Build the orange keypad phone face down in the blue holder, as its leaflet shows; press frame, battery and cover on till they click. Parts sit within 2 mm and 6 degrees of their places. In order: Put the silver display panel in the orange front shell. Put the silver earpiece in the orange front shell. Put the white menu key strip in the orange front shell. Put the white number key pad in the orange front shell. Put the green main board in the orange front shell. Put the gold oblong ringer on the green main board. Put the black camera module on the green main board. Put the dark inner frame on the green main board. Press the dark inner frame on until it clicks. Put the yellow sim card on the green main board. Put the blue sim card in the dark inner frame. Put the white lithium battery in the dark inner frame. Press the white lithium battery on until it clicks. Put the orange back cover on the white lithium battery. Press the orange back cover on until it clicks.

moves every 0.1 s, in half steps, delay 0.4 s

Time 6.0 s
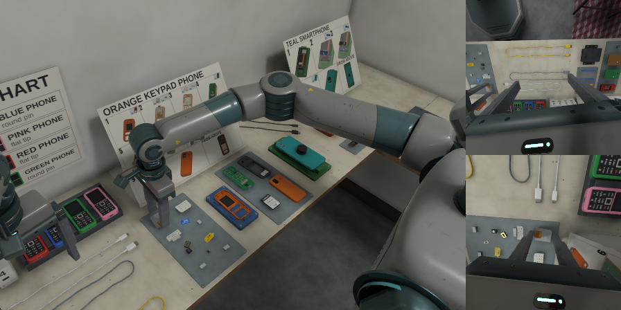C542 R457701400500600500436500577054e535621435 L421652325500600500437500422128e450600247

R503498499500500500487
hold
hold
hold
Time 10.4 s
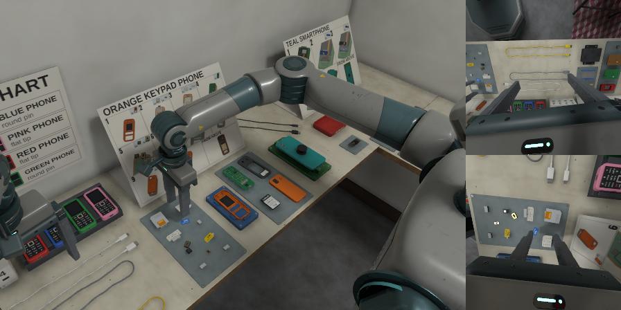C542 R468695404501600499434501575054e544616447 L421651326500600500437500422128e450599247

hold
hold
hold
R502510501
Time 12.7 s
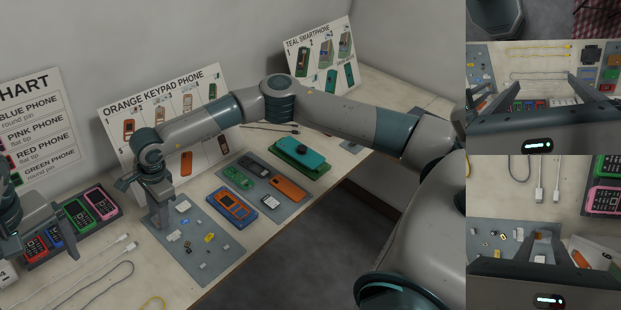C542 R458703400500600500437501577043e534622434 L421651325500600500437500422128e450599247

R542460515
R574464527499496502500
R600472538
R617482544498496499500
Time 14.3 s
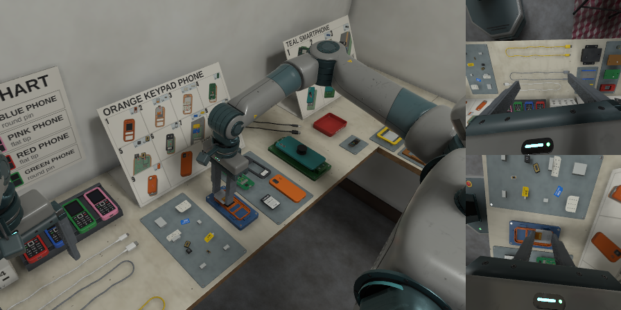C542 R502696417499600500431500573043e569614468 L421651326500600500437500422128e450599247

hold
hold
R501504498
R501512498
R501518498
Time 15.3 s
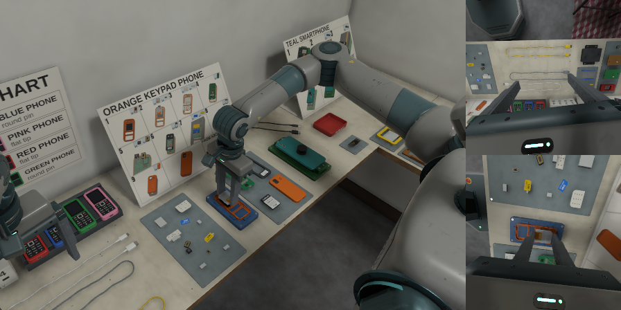C542 R504698418500600500431500572043e570615469 L421651325500600500437500422128e450599247

hold
hold
R504498502500500500503
hold
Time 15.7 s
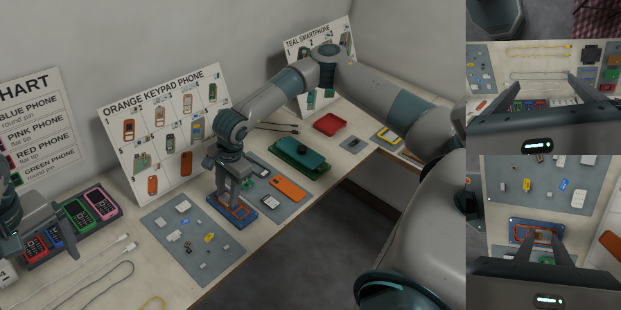C542 R504700418500600500431500572043e570617469 L421651326500600500437500422128e450599247

hold
hold
hold
hold
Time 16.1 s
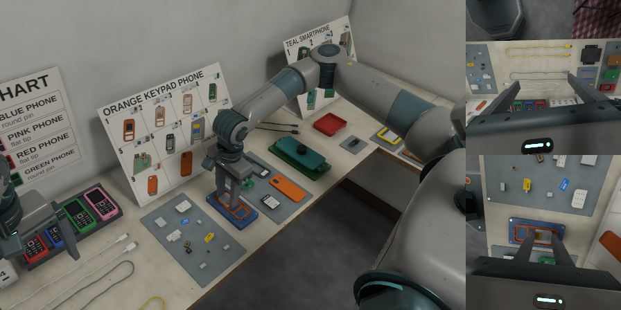C542 R504700418500600500431500572046e570617469 L421651325500600500437500422128e450599247

R503490499
R502480496
R498474483500498500500
R491472464500494500500
R484478435500490500500
R477484414500488500478e438492459
R472490398500488500500e423494445
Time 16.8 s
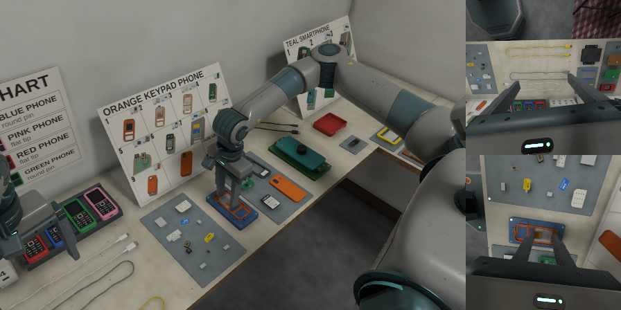C542 R504699418500600500431500572046e570616469 L421651326500600500437500422128e450599247

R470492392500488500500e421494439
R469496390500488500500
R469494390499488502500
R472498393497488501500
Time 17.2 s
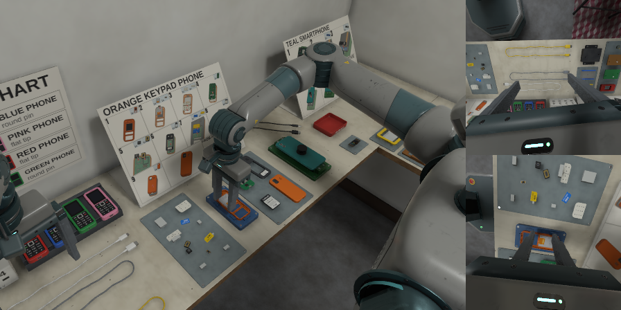C542 R501696409500600500428500569031e564614465 L421651325500600500437500422128e450599247

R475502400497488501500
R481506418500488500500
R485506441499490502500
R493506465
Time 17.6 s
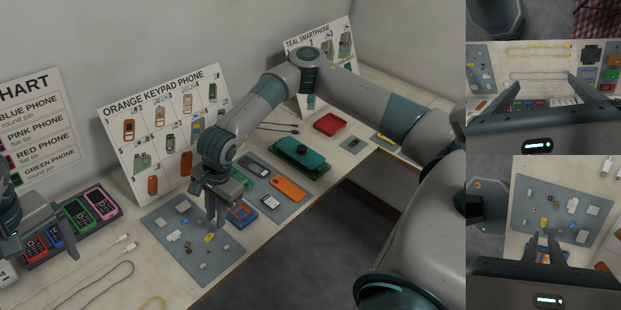C542 R496695392500600500423500564024e551613454 L421651325500600500437500422128e450600247

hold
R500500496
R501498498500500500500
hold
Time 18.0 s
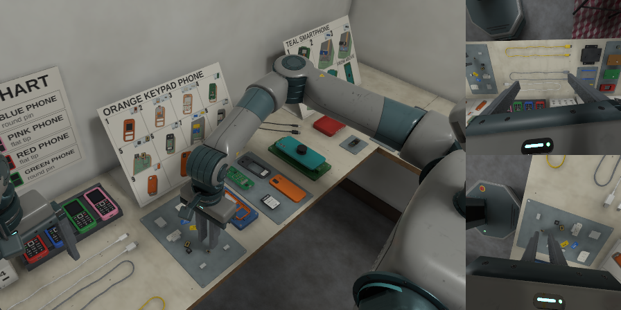C542 R492696377500600500419500559024e542615445 L421651325500600500437500422128e450599247

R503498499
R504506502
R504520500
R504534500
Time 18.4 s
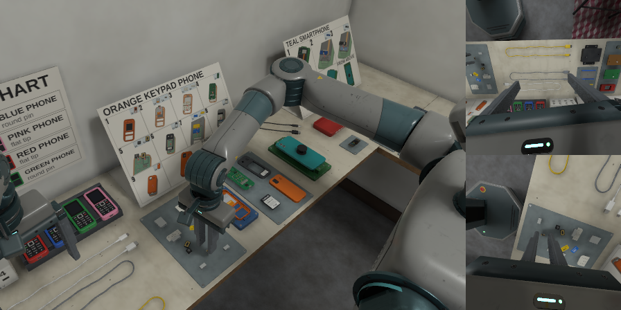C542 R491696375500600500418500558024e541615444 L421651326500600500437500422128e450599247

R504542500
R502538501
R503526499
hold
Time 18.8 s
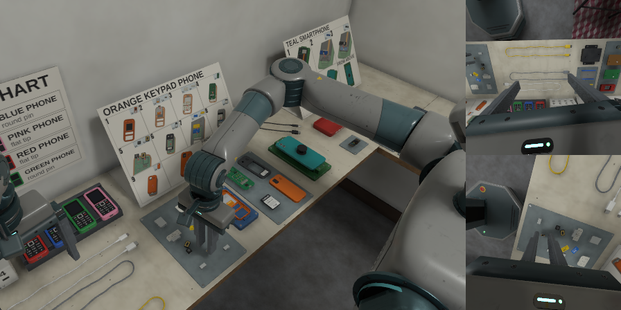C542 R491697375500600500418500558024e541616443 L421651325500600500437500422128e450599247

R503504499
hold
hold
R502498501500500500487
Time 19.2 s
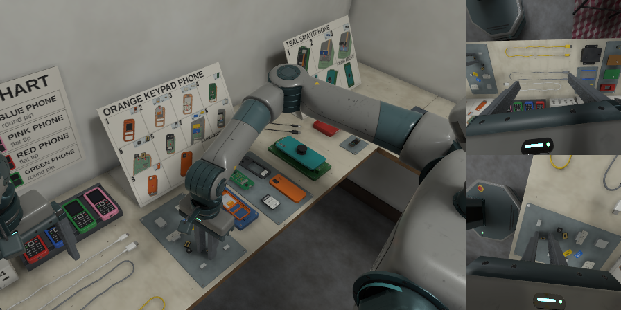C542 R492704375500600500419500558024e541620443 L421651326500600500437500422128e450599247

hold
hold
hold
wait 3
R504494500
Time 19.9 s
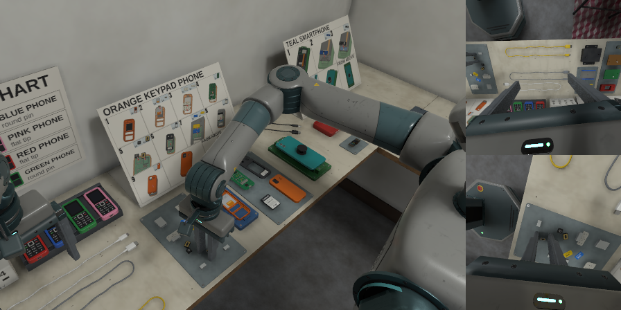C542 R491704375500600500419500558024e540620443 L421651325500600500437500422128e450599247

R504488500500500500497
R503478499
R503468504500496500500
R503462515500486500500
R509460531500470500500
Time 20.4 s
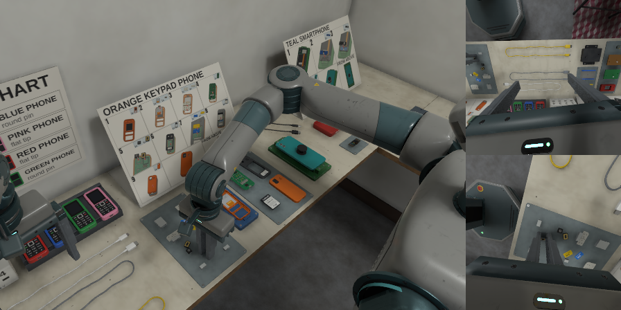C542 R492704375500600500419500558013e540620443 L421651325500600500437500422128e450599247

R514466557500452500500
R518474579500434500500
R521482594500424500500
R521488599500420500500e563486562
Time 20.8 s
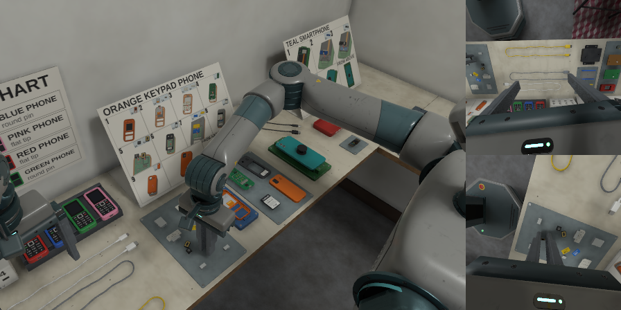C542 R492699376500600500416500554013e541618444 L421651325500600500437500422128e450599247

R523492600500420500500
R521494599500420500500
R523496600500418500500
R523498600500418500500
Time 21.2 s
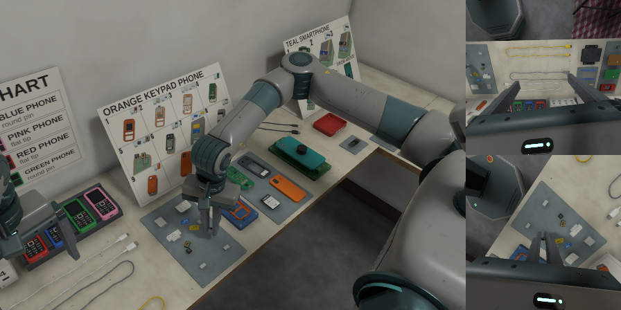C542 R494695389500600500402500521013e548615451 L421651326500600500437500422128e450599247

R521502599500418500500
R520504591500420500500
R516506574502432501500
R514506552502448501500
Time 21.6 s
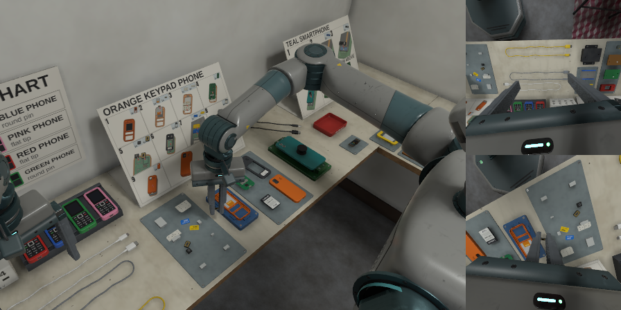C542 R497695405500600499403500476013e558613461 L421651325500600500437500422128e450600247

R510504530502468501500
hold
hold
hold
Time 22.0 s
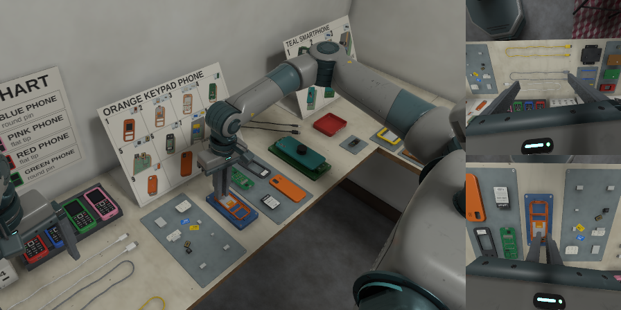C542 R500696419500600499421499438013e568614468 L421651326500600500437500422128e450600247

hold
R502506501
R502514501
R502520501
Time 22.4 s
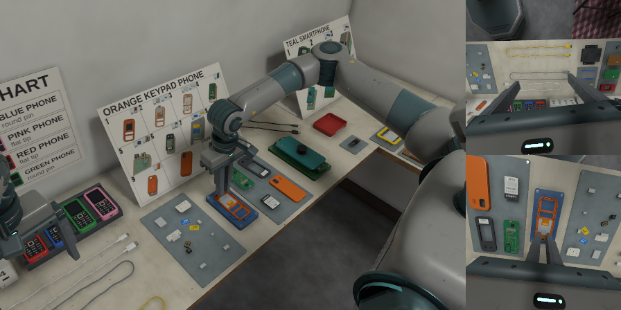C542 R501696422500600500428500431013e570615469 L421651325500600500437500422128e450600247

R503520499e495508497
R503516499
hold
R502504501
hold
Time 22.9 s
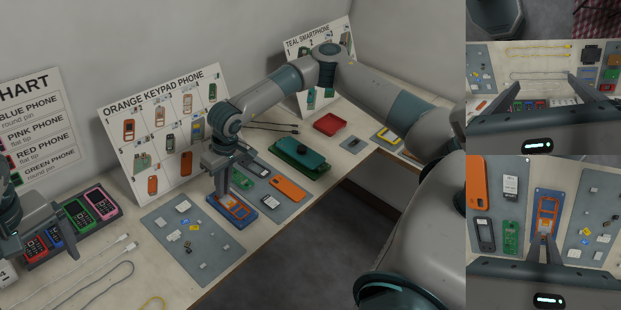C542 R500698422500600500428500431013e570616469 L421651325500600500437500422128e450600247

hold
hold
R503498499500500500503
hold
